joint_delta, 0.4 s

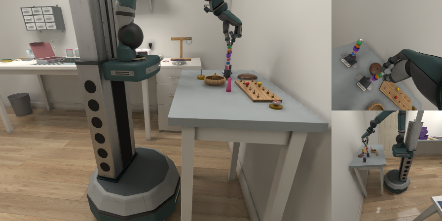R joints -16 -1 126 18 0, 496 141 969, 0 0 -100, 96 28 0, 0, tips 5 38 125, 25 56 126, 7 45 77. Torso joints 526. Base. Camera 477 -845 1033, -27 88 -39, 96 28 -3

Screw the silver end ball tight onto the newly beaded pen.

R501500500500500509t509492500i492507500m500500499 B500500500
